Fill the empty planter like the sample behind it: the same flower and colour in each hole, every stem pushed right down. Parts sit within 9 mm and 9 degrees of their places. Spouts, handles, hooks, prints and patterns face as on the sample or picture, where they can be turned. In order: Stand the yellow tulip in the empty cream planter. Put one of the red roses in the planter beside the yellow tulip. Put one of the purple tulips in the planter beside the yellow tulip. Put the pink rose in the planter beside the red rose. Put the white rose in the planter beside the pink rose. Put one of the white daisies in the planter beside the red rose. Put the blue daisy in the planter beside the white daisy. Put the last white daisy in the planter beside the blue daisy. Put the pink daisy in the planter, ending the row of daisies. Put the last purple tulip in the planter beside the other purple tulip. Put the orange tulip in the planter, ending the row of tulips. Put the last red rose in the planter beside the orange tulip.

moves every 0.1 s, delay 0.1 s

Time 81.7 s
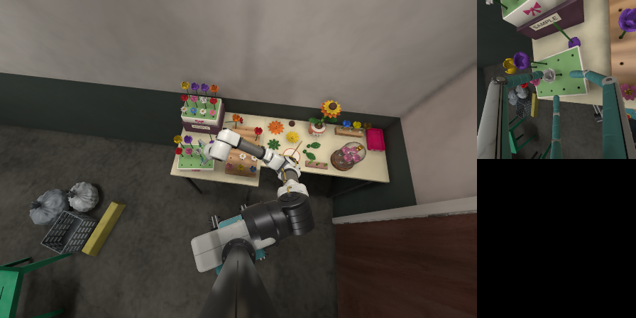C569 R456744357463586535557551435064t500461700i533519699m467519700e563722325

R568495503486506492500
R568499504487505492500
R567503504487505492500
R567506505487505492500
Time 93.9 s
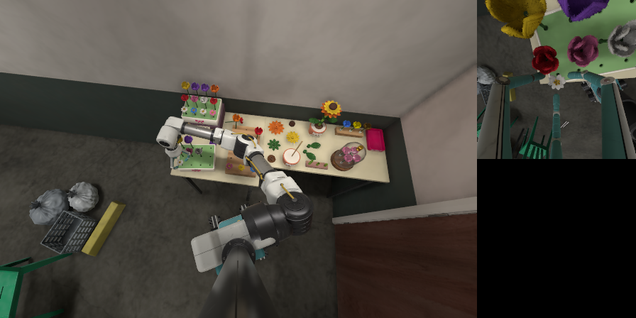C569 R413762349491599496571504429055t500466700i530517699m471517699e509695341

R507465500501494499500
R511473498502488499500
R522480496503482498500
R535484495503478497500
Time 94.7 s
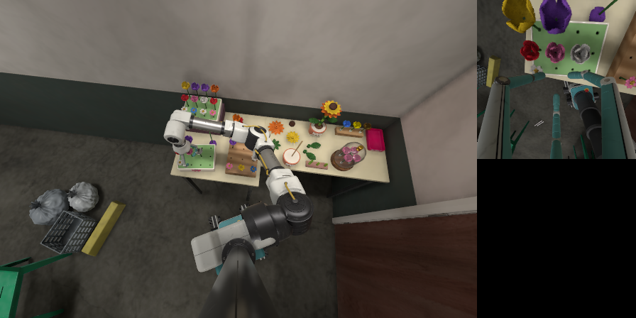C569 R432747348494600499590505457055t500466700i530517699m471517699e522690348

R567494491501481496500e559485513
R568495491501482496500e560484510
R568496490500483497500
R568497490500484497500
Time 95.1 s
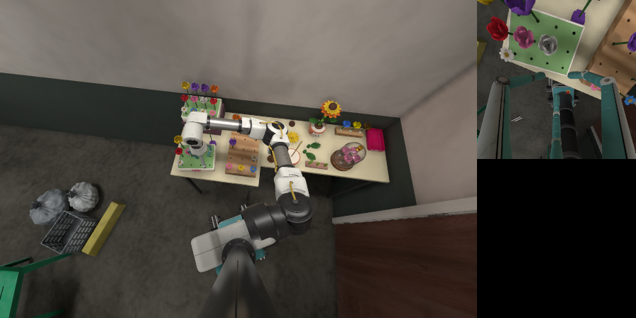C569 R455745345498600501597502477055t500466700i530517699m471517699e541687352

R567498490500484497500
R567499490501483496500
R567500490501483496500
R567501490501483496500
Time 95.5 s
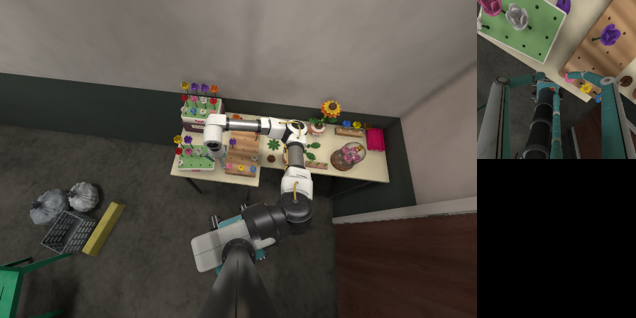C569 R480745342501600502600499499055t500466700i530517699m471517699e566683350

R567503490500482496500
R567504491500481496500
R565506491500480496500
R562507492500479496500
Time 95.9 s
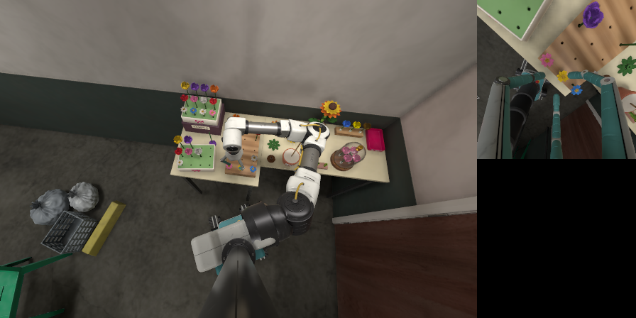C569 R499746340504600503598496517055t500466700i530517699m471517699e582680346

R552509492500478495500
R541510494500479495500
R526510495499482496500
R514508498499486497500
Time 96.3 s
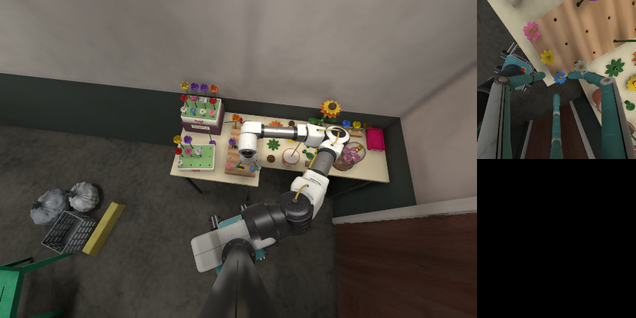C569 R516750338508600504591491540055t500466700i530517699m471517699e598675337

R506506498499491498500
R502503499500495499500
R500501499500497499500
hold
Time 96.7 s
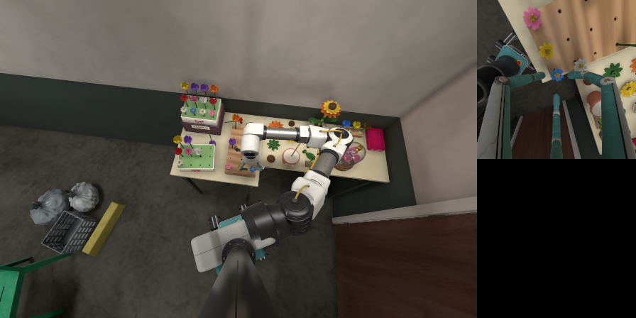C569 R519752338509599504586490550055t500466700i530517699m471517699e600675335

hold
hold
R500506498t500503500i498499500m502499500
R501514498t500505500i496498500m504498500
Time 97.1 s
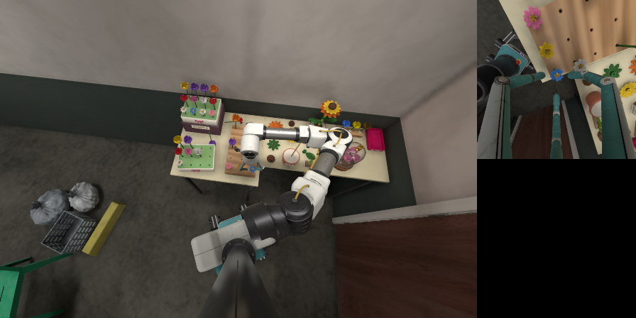C569 R519752338509599504586490551055t500466700i530517699m471517699e600675336

R502522499
R502525500t500504499i496498499m504498499
R502526500t500508498i491494498m510494498
R502525500t500499500i500500501m500500501
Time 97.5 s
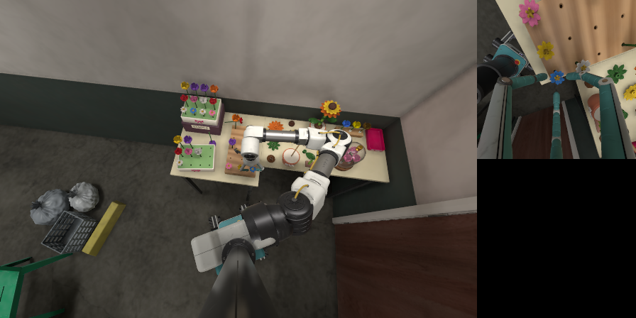C569 R520759338510599504586490551044t500472699i525515699m475514699e600677335

R501521499t500497501i502501501m498501501
R501516499501501500500
R500509499
hold
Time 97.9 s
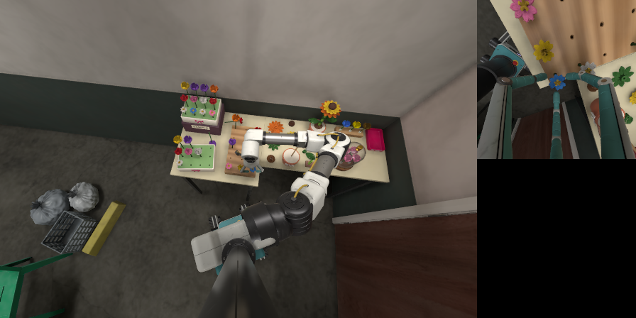C569 R520766338510599504586489550045t500471700i525514699m475514699e601679333

hold
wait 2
Rt500505500i496498500m504498500
hold
Rt500505500i496498500m504498500
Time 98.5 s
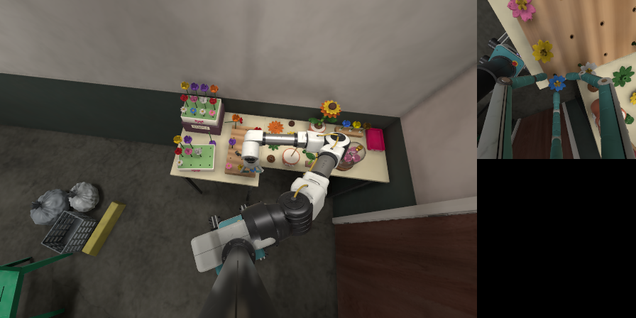C569 R520767338510599505586489550044t500471700i525514699m475514699e601680333

Rt500505500i496498500m504497500
Rt500505500i496498500m504497500
Rt500502499i498499499m502499499
Rt500505498i492495497m508496497
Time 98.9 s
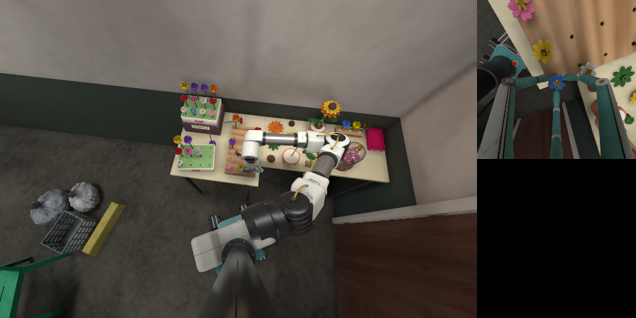C569 R520767338510599505586489550036t500477700i522513700m479512700e601680333

Rt500509497i487492496m513493496
Rt500511497i486491496m515492496
Rm514492496
Rm513493496
hold
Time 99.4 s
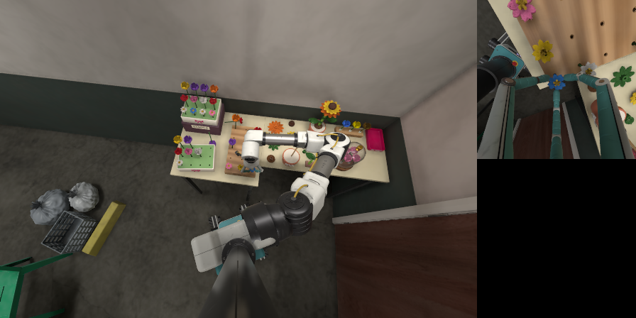C569 R520767338510599505586489550033t500478699i521512699m480512699e601680333

R499493499
R499484499
R499470499
R500458498
R496453499500496500500
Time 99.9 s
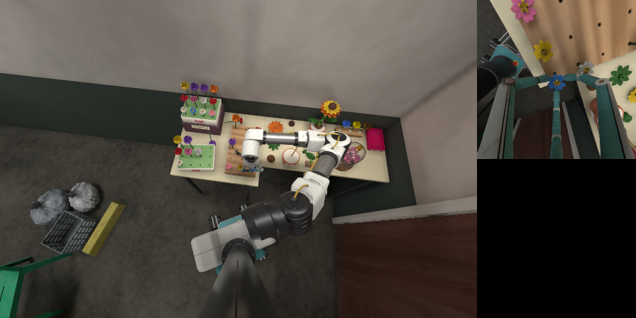C569 R520763338510599505586489550033t500478699i521512699m480512699e601678334

R490457500499490500500
R477462503499484500500
R461466505499480501500
R447470506500478501500e455497531
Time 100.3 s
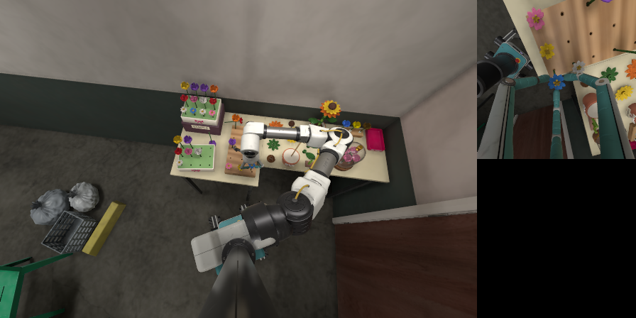C569 R517749339509599505581490557033t500478699i521512699m480512699e599674337

R438475506500479500500
R433480506500480500500
R431484506500482500500
R430488505500482501500
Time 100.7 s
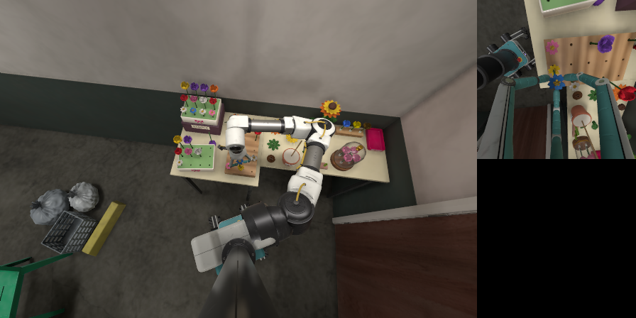C569 R499740341507600507565491575033t500478699i521512699m480512699e581674348

R430492505500483501500
R429495505500483501500
R429497505501484501500
R429500505501484501500
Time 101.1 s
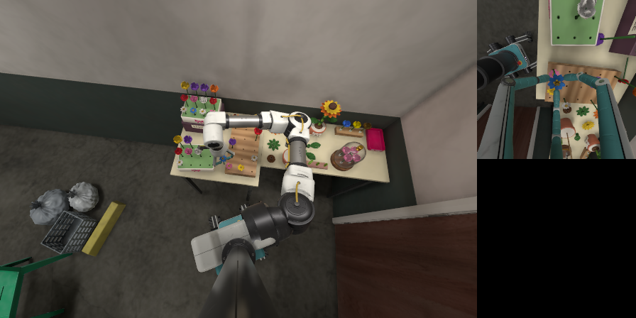C569 R476737344505600507549491587033t500478699i521512699m480512699e559674355

R429504505501483501500
R430508504501483501500
R431512504501482500500
R434516504501481501500
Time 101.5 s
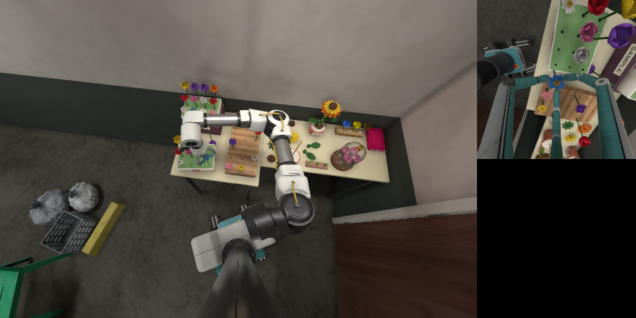C569 R453738346503600508532491594033t500478699i521512699m480512699e538674356

R439521504502480501500
R449523502502481501500
R463522501502484501500
R477518500501489501500
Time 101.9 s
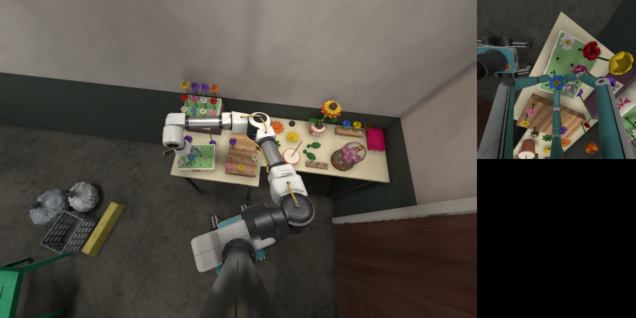C569 R433745348502600509510490599033t500478699i521512699m480512699e520674353

R488512499501493501500
R495508499
R498506499
R499504499
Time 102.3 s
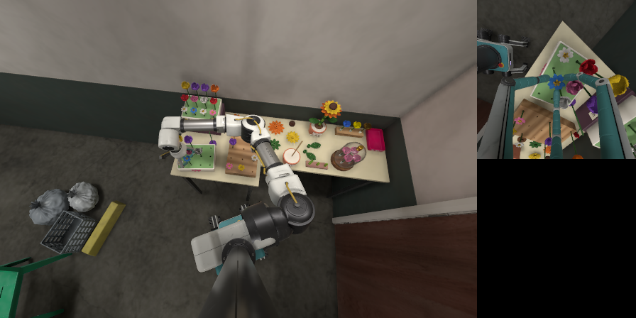C569 R428750349500599511500489599033t500478699i521512699m480512699e516676352

hold
hold
hold
R500503498
R500506497
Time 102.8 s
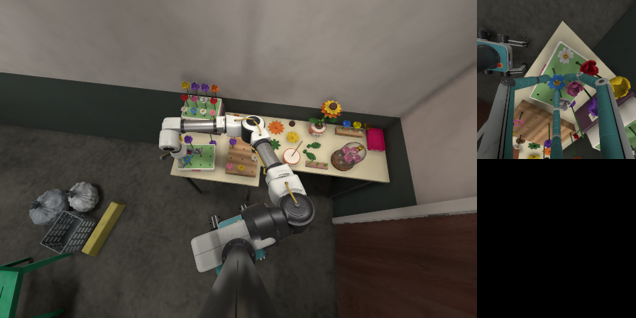C569 R427751349500599511500489599033t500478699i521512699m480512699e516676352

R500508497
R500508498
R499508498
R499508499
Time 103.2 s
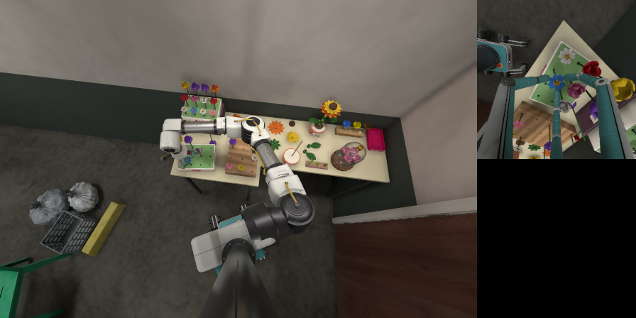C569 R427754348500599511500489599033t500478699i521512699m480512699e516677351

hold
hold
R500500498
hold
hold
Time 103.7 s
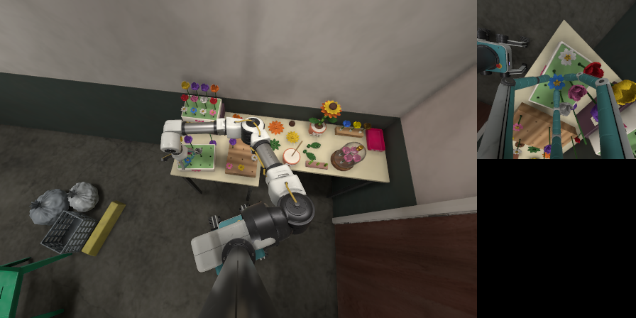C569 R427756348500599511500489599033t500478699i521512699m480512699e516678351

hold
R500505499t500511497i484491495m515492495
R500509499
R500513499
R499515499i484490494
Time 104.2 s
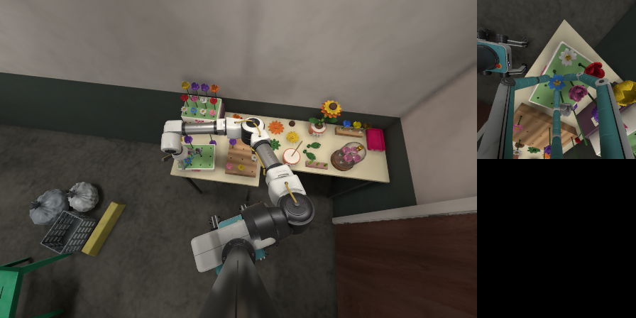C569 R427757349500599511500489599033t500478699i521512699m481512699e516679351

R499516498
R499516498
R500516499
R500515499
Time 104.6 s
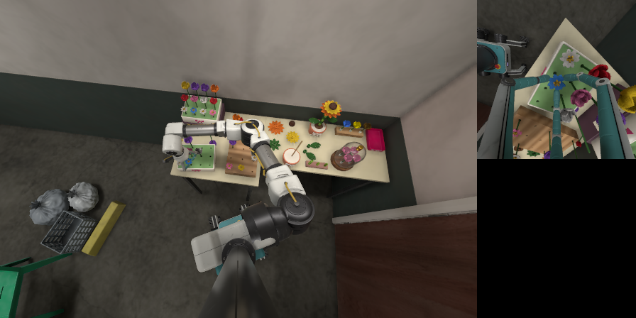C569 R427761348500599511500489599033t500478699i521512699m481512699e516681350

R500511499
hold
hold
hold
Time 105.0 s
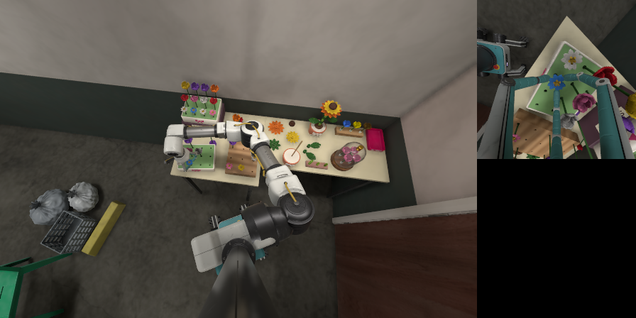C569 R427765349500599511500489599033t500478699i521512698m481512699e516682350

Rt500506499i492495498m508496498
R499501499t500499500i500500501m500500501
Ri501500500m499500500
Rt500498500i501501500m499501500
Rt500498500i502501500m498501500
Rt500497500i502501500m498501500
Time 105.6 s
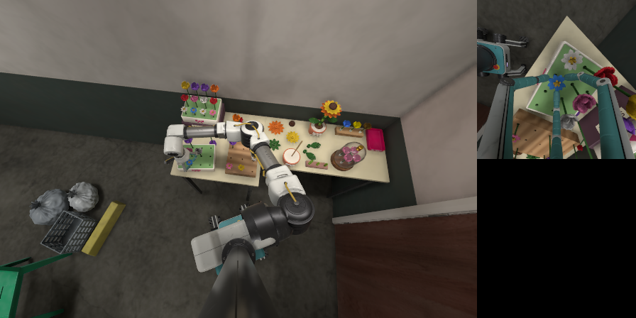C569 R427765348500599511500489599037t500476699i523513699m479513699e516683349

Rt500493500i505503500m494503500
hold
Rt500495500
R500498499m498501500
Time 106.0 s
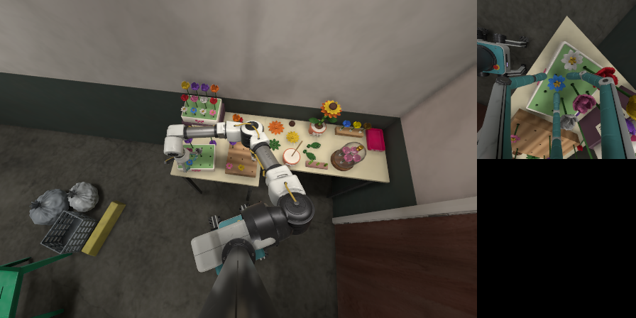C569 R427765348500599511500489599049t500469699i527516699m473516699e516683349

R500491498e502500500
R500482498
R500471497
R501462498
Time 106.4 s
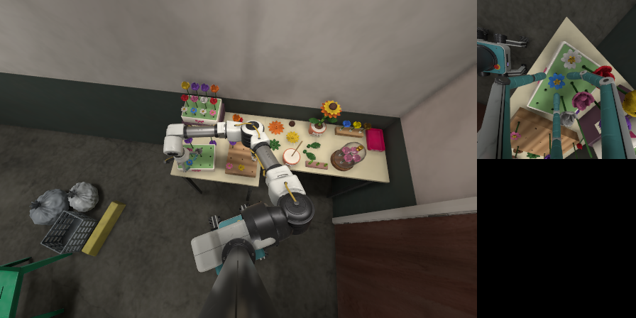C569 R428762348500599511500489599051t500468699i527516699m472516699e516683350

R514460499
R532463500
R549472502
R560480503499500500500
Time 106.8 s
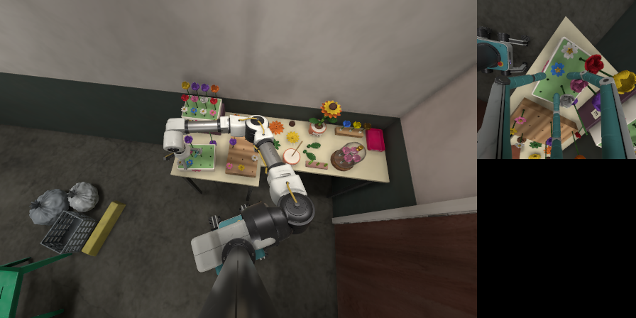C569 R434750348499599511500489599051t500468699i527516699m472516699e521677353

R564487503
R565491503
R565493503e565499501
R565495503
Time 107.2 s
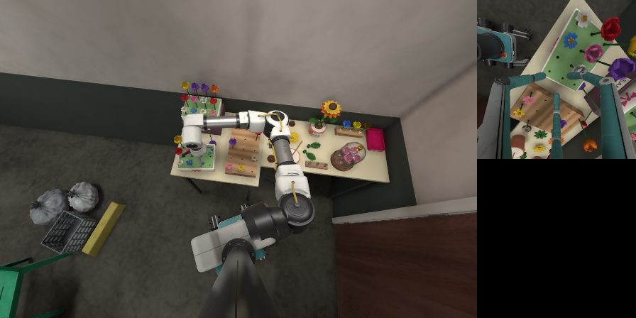C569 R454746350499599511500489599051t500468699i527516699m472516699e540674356

R565496503
R565497504
R565498504499500499500
R566499504
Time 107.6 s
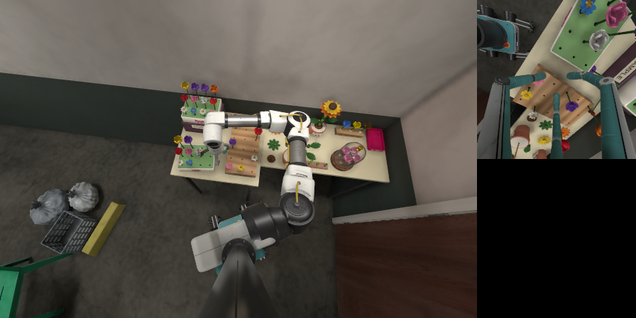C569 R478745351499599510500490599051t500468699i527516699m472516699e567673353

R566500504
R566502504
R565503504
R564505504
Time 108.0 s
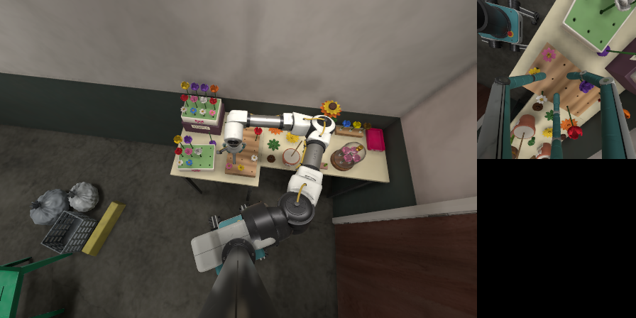C569 R497745353499600510500490600051t500468699i527516699m472516699e584670347

R560507504
R555509504499500500500
R543510503
R531510502
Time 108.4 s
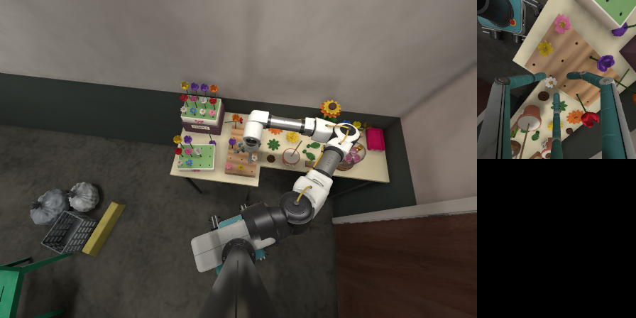C569 R517748355499600509500491600051t500468699i527516699m472516699e602667336

R518509501
R509507501
R503504500
hold
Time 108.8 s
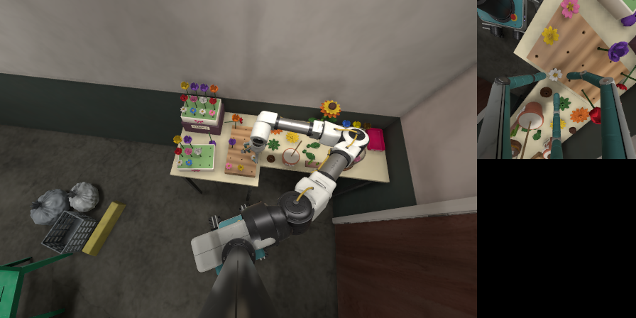C569 R523751355499600509500491600051t500468699i527516699m472516699e609666330

hold
hold
R499507498
R499514498
R499522499501500499500
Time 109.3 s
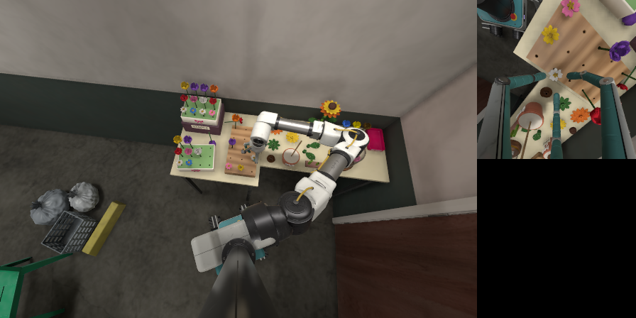C569 R523752355499600509500491600051t500468699i527516699m472516699e609666330

R499524500
R499525500
R499525500
R499521500
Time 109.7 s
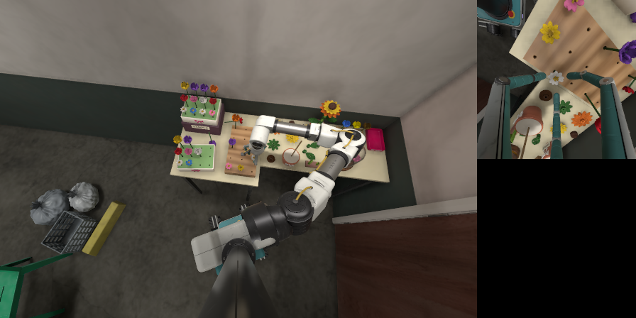C569 R523760356500600509500491600051t500468699i527516699m472516699e608669330

R499516500
R499509500
hold
hold
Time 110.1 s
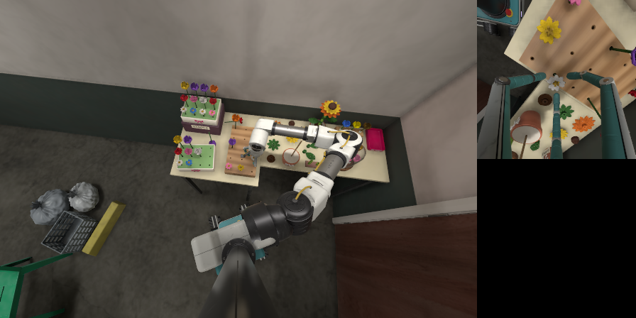C569 R523766356500600509500491600051t500468699i527516699m472516699e607671331

hold
Rt500502500i498499500m502499500
Rt500504500i497498500m504497500
hold
Rt500504500i497498500m504497500
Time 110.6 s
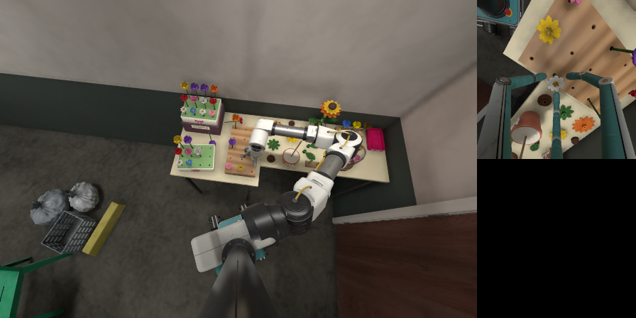C569 R523767356500600509500491600044t500471699i525514699m475514699e607671331

Rt500504500i497498500m504498500
Rt500504500i497498500m504498500
Rt500504500i497498500m504498500
Rt500499500i497498500m499500500
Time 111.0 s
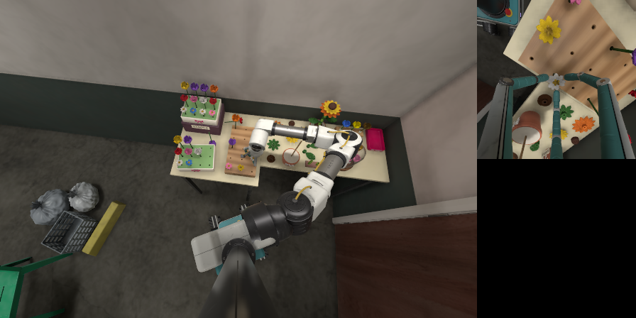C569 R523767356500600509500491600037t500475699i522512699m479513699e607671331

Ri497498500m499500500
Rt500503500m504497499
Rt500508498i493496498m511494497
Ri494497498m509495497
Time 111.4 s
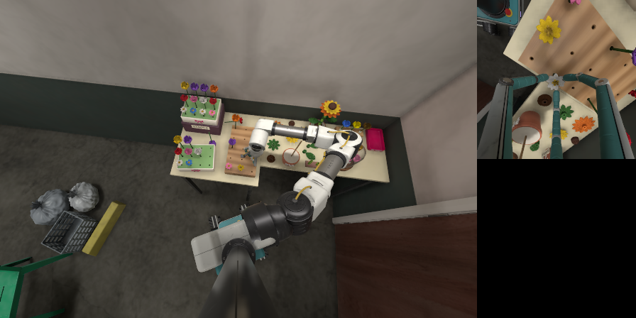C569 R523767356500600509500491600035t500475699i520511699m479512700e607671331

Rt500507498i492495497m509494497
Ri491495497m509493497
hold
Rt500507498
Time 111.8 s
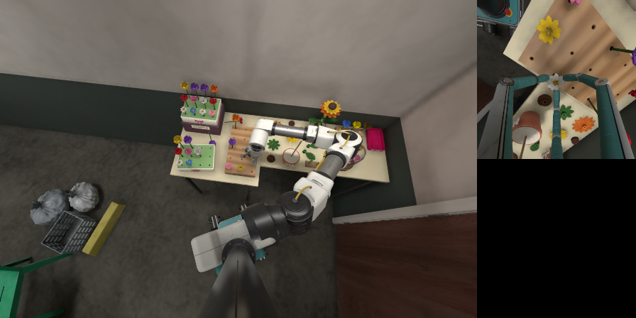C569 R523767356500600509500491600034t500476699i519511699m480512699e607671331

R500497499
R500489499
R499478499
R499464498
R496454498
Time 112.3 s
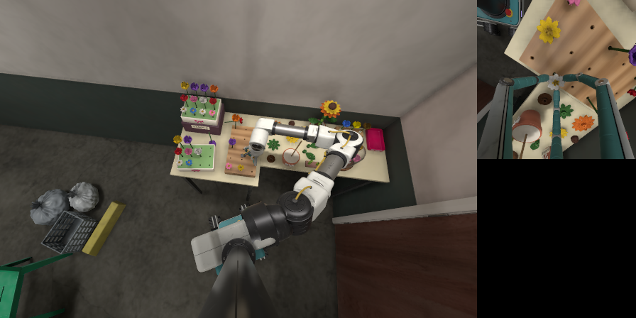C569 R523764356500600509500491600033t500476699i519511699m480512699e607670330

R482455496e493486510
R464461495
R448472494
R440480493
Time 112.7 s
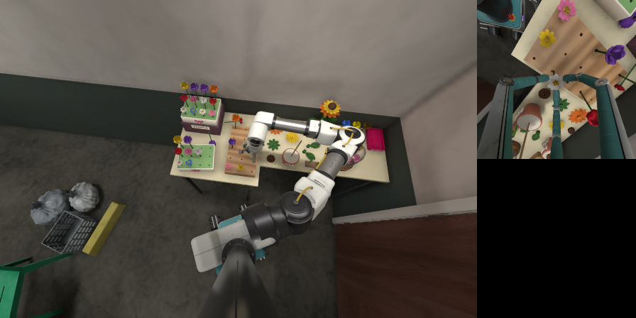C569 R518750356499600510500490600033t500476699i519511699m480512699e604667334

R436486492
R435490492
R434493492
R434494492501500500500
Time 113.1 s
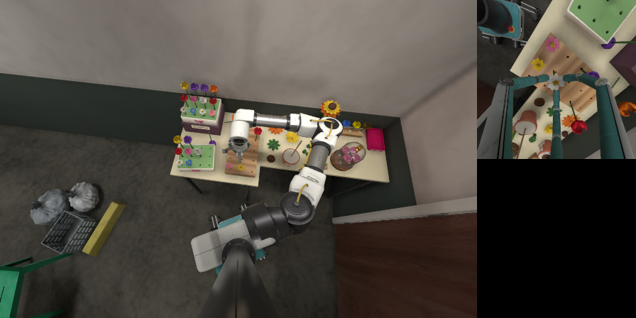C569 R499745354500600509500491600033t500476699i519511699m480512699e587670346

R435496492
R435498491
R435500491
R434501492
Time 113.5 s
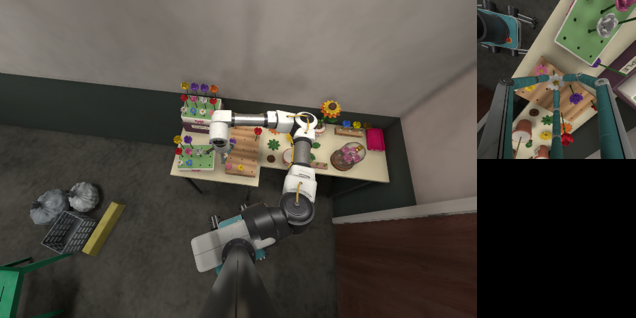C569 R475744351500600510500490600033t500476699i519511699m480512699e560674355

R434502492
R436504492t500507499m510494497
R441508492
R449511493501500501500
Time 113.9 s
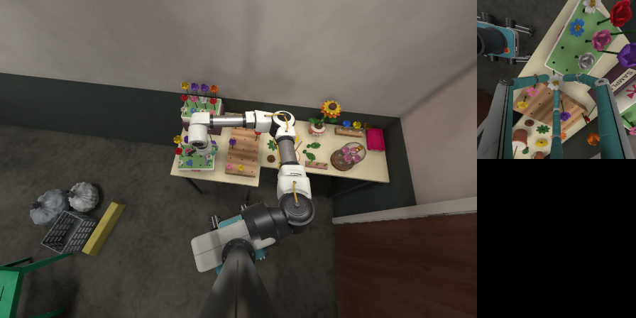C569 R454745349501600510500490600033t500476699i519511699m480512699e539675356

R462514495
R475514496
R487512497
R495508498
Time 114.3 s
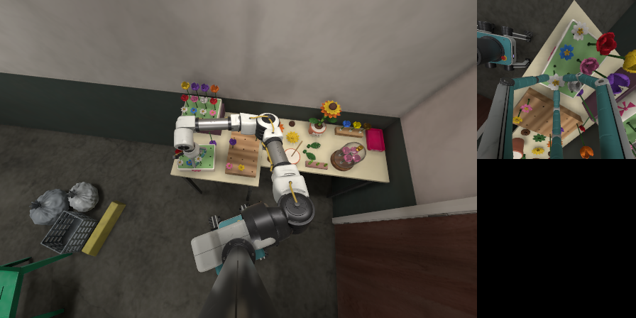C569 R443749348500599510500490599033t500476699i519511699m480512699e531677355

hold
hold
hold
hold
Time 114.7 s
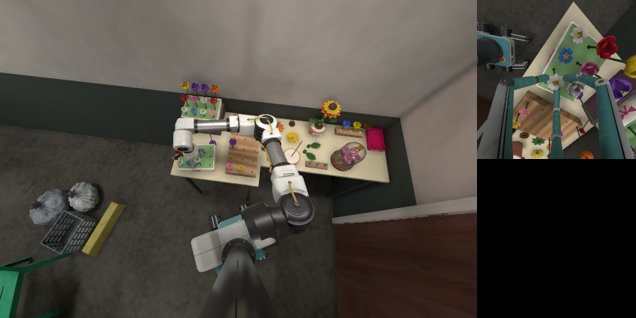C569 R442752348500599510500490599033t500476699i519511699m480512699e530678354

R499502499
R499505500499500500500
R499507500
R499507499
R499508499
